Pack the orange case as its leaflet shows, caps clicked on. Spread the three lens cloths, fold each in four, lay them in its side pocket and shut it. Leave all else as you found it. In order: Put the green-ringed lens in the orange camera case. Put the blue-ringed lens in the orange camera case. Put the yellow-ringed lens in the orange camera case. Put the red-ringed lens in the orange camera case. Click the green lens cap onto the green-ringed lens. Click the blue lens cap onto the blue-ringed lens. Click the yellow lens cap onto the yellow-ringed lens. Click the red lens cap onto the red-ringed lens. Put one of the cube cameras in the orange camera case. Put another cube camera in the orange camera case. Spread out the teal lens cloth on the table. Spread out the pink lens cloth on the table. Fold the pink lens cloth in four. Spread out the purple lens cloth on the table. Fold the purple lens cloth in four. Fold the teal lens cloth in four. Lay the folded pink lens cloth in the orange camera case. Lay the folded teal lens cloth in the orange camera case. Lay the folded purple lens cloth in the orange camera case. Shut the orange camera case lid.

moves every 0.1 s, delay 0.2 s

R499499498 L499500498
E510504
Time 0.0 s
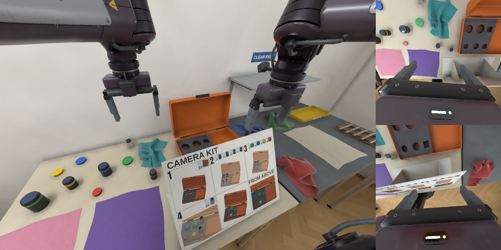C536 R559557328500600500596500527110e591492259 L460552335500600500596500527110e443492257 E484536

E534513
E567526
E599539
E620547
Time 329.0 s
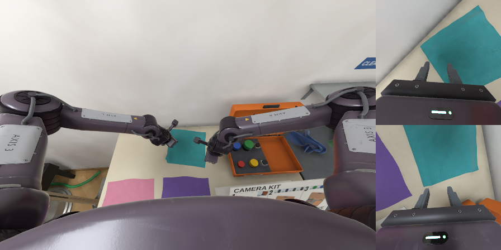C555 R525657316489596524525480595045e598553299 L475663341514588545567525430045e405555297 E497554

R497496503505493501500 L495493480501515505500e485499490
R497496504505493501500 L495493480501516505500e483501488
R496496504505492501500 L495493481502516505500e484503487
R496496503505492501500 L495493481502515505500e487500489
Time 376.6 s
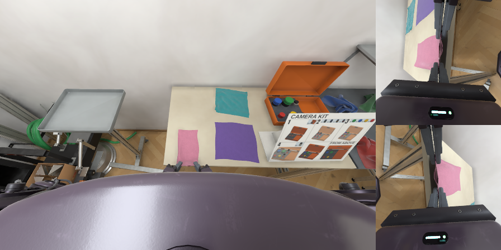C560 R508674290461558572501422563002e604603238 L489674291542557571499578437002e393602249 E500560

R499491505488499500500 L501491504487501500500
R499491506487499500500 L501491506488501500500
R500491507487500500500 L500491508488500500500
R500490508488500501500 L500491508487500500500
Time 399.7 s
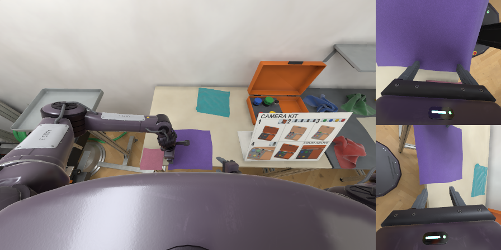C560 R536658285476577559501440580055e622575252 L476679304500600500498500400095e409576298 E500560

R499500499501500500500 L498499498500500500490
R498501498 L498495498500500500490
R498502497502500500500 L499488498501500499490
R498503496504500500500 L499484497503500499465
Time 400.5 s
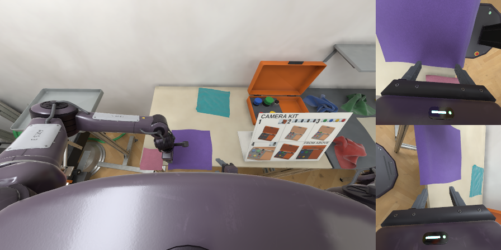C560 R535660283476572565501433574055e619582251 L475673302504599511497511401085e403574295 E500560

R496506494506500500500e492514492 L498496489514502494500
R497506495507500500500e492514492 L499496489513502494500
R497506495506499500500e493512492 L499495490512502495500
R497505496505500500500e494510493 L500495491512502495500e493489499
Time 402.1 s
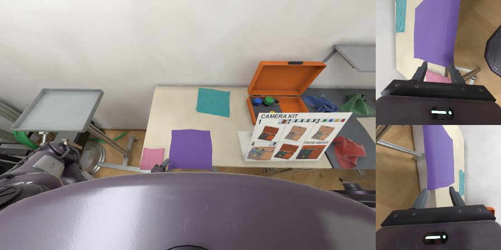C560 R531670277474546585500412548055e607600236 L474669284528564572499575434055e395597266 E500560

R499511501505500500500e490508490 L498508484515500500500e502516445
R500513503505500500500e491507489 L499512489515500500500e508514456
R500513504504500500500e491507489 L500516495513500499500e512513467
R500511503503500500500e492505491 L500519501509500499500e513510478
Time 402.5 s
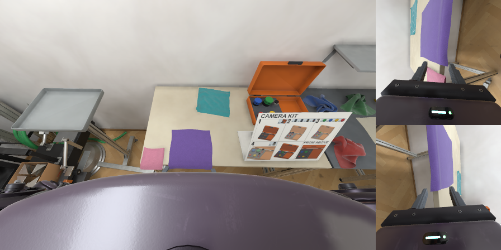C560 R531675278474538589500408540055e603604233 L473673279528545585499588453055e396605243 E500560

R500508502502500500500e494504493 L500516504506500500500e511508486
R500505501502500500500e496502494 L500511504504500500500e508505491
R500503501e498501496 L500506502
L500502500
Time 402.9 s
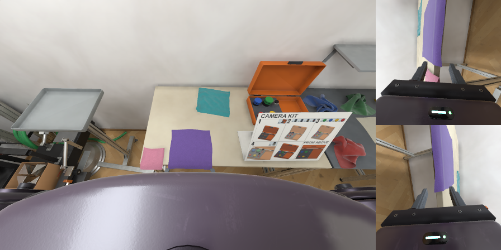C560 R531679279474535590501407536055e600606229 L473680279528535589499593463055e401609235 E500560

hold
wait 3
R501499500 L500500500
hold
R501500500
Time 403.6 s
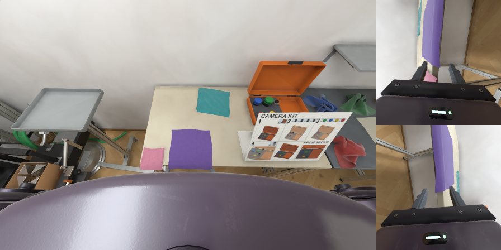C560 R530680279474535590500407536055e600606229 L473680280528535589500593463055e401609235 E500560

L500500500
hold
hold
R499500503 L502500503
R497502508 L504500509501500500500e501500495
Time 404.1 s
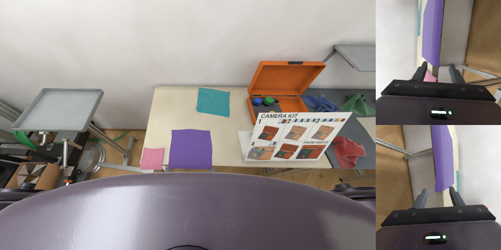C560 R531680279474535590500407536055e600606229 L473680280528535589500593463055e401609235 E500560

R496502512e498500498 L504500513e500499493
R497502512e499500496 L504500513e500499497
R497501511 L503500512
R497500511 L503500511500500500497e500500499
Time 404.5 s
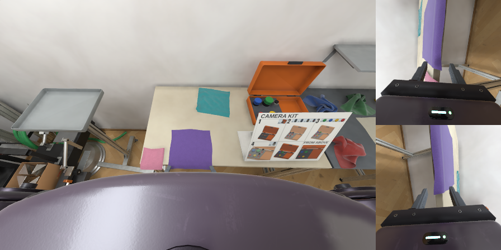C560 R530681284475535590500407536055e599606229 L474681285528534590500593464055e402609234 E500560

R498500510 L502499509500500500497
R498500507500500500496 L502500507
R499499505 L501500506500500500497
R499499504500500500491 L501499504500500500494
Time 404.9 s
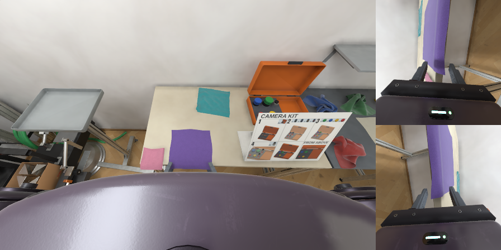C560 R529681288475535590500407536055e599607230 L476681289528535590499593464052e402609234 E500560

L501499502
R499499499500500500487 L500499500500500500494
R500498498 L500498498
R500497497500500500493 L500498496500500500493e499499495
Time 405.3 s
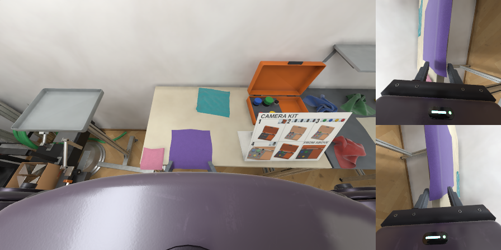C560 R528681289475535590500407536041e599607230 L476681290528535589499593464041e402609234 E500560

R500497495 L500497495e499499493
R500493494501500500490 L500493494501500500491
R500492493 L500493493
R500489492502501501488 L500489493502500499488
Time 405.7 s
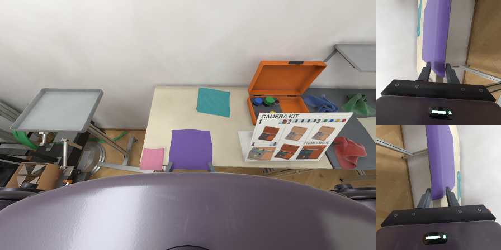C561 R528681287474537589500408538031e599606229 L476681288528537589499593462031e401609231 E500560

R500489491 L500489491
R500487490503500500484 L500487491503499499484
L500487490e499498492
R500487489503501501479e501497493 L500487489504500499480
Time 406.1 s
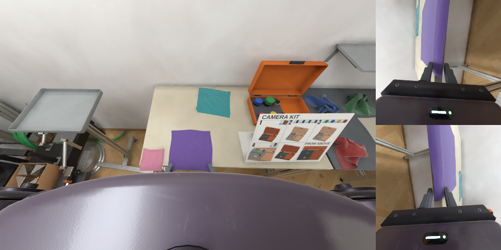C561 R528682286474538589500408539029e599606227 L476682286528538588499592461029e401608229 E500560

R500487488e500497490
R499488488504500500471e500497491 L500488488503499500471
Re501498494 L500489488
R500489489
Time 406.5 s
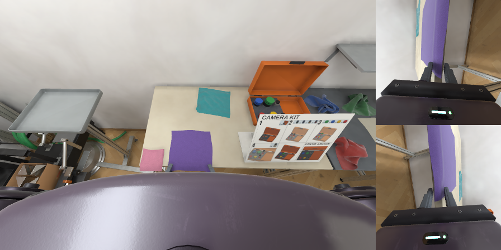C561 R528682285475537589500408539028e599606224 L476682286528537589499592462027e401608227 E500560

R502500494 L498502496501500500500
R500503504
hold
hold
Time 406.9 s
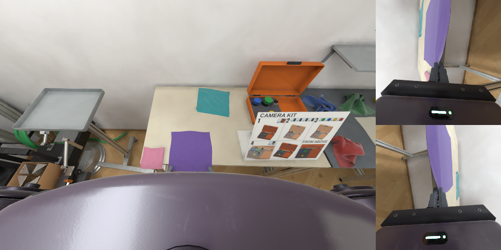C560 R528680286474535590500407536002e599606228 L476680287528534590500593464002e401609231 E500560

hold
hold
hold
hold
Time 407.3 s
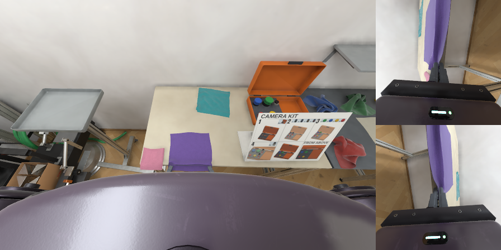C560 R528680286474535590500407536002e599606227 L476680287528534590500593464002e401609230 E500560

hold
R500499500499500500500 L500498500499500500500
R500498500498500500500 L500497499498500500500
R500496500496500500500 L500497499497500500500
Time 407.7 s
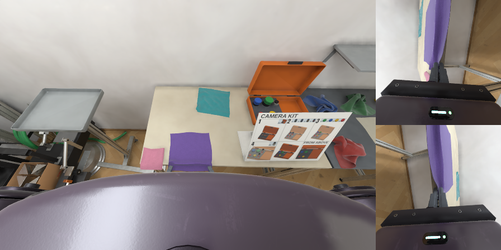C560 R528680286474535590500407537002e599606227 L476680287528535589500593464002e401608230 E500560

R500495500495500500500 L500495499495500500500
R500493501493500500500 L500493498493500500500
R500491501491500500500 L500492497491500500500
R500490501490500500500 L500490497489500500500
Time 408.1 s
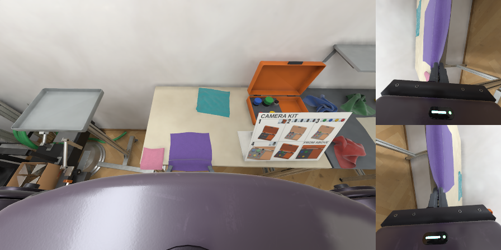C560 R528678286475542587500410544002e603603228 L476678286528542587500590457002e398606231 E500560

R500490502489501501500 L500489498488500500500
R500489502488501501500 L500489498488500500500
R500489502488500500500 L500489499488500500500
R500490503488499500500 L500490500488501500500
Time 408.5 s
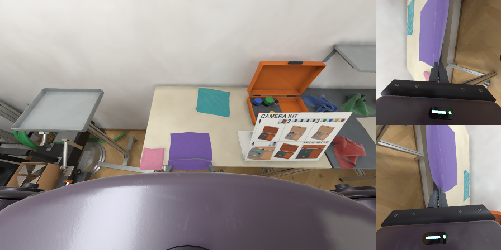C560 R528673287475556579502419559002e609597230 L476673285528557578500581441002e391601233 E500560

R500491504487500500500 L500491501488501500500
R500492504487500500500 L500491504488500500500
R500492505488500501500 L500492505488500500500
R500492505488500501500 L500492504487500500500
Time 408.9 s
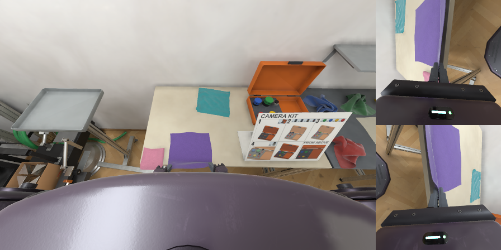C560 R528670289475571566501432573002e615591234 L476669286528570566499569427002e386595236 E500560

R499491504488500500500 L500491504487500500500
R499491504488500500500 L500491504488500500500
R499492504488499501500 L501492504488500500500
R500492505488499501500 L501492504488501500500
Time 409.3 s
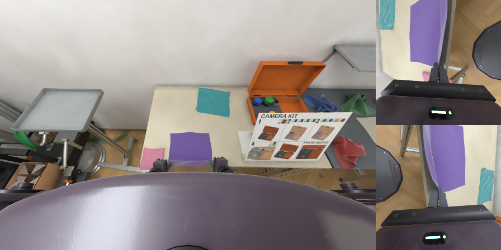C560 R528666291474581552502446584002e619585239 L476666288527581551499554416002e381590241 E500560

R500493505488500500500 L501493505489501500500
R500495505489500500500e499498517 L500495506489500500500
R500496506490499500500e497502519 L500496507489500500500e505505515
R500496508489499500500 L499496509489500500500e510509520
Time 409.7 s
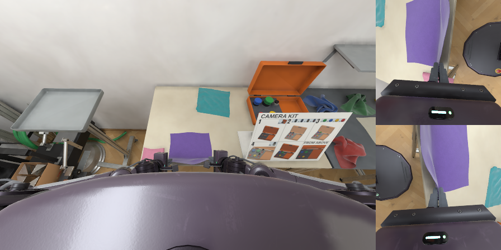C560 R528663294474589538502461592002e621581245 L476663291527589537499539408002e379587245 E500560

R500496510488500500500 L499496511488500500500e515515523
R501496511487500500500 L500497512487501500500e519517526
R500496511487500500500 L500496512487501501500e519513531
R500496511487500500500e484509529 L500496512487500501500e519507533
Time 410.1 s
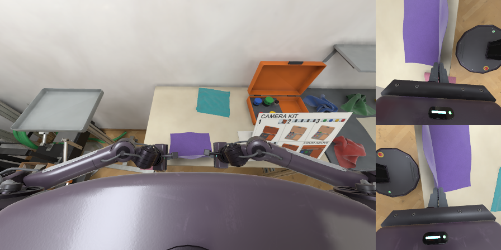C560 R528661299473594523502477597002e617585253 L476661297528594522498523403002e385591254 E500560

R500497512487500500500e484506530 L500497514486500500500e517502533
R500498514487500500500e483505529 L500498515487500500500e515496533
R500500517487500500500e482502530 L500500518487500501500e515493534
R500502519487500500500e483497533 L500503520487500501500e516492534
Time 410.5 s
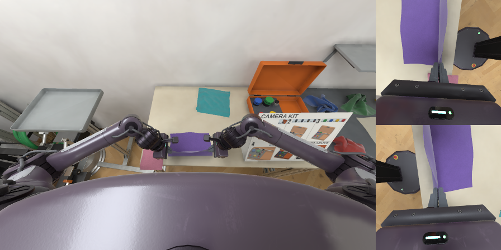C560 R528660305473596504502497600002e610588265 L476660303527596503499503400002e392592268 E500560

R499505521488500500500e482492535 L500505522488500500500e517489533
R499507522488500500500e481489535 L500506523488500500500e518486533
R500508522489500500500e479488534 L500508523488500500500e520485533
R500511522490500500500e477488532 L500511523490500500500e522485531
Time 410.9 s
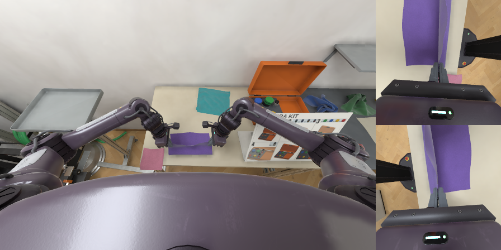C561 R528662315473595485502516599002e603585279 L476662313526595484499484401002e399587282 E500560

R500514522491500500500e474488531 L500514523492500500500e525486528
R500517520492500500500e471490528 L499516521493500500500e527488526
R500517517494500500500e471492524 L499517518494500500500e529491522
R500516514495500500500e472494520 L499516514495500500500e529493518
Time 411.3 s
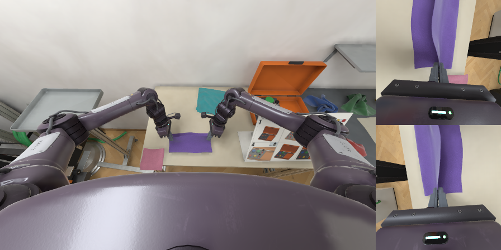C561 R528669324473592471502531595002e592580292 L476668323526592470498470405002e409581294 E500560

R500513510497500500500e475495516 L500513509496500500500e525494515
R500510506498500500500e479496512 L500510506e520495512
R501506503499500500500e484497508 L500506503499500501500e515496508
R501503501499500500500e488498506 L499503501e512498505
